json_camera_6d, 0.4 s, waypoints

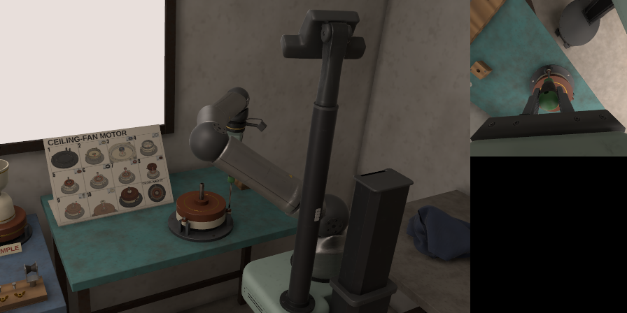R -8 22 1659, -7 91 41, -11 40 -91, 32. Camera 1748, 6 -91 -41
{"arm": {"position": [-0.008, 0.022, 1.659], "rotation": [0.991, 0.107, -0.078, -0.114, 0.399, -0.910], "gripper": 0.032}}

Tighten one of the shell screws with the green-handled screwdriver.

{"arm": {"position": [-0.010, 0.019, 1.660], "rotation": [0.732, -0.238, 0.638, 0.679, 0.337, -0.653], "gripper": 0.000}}
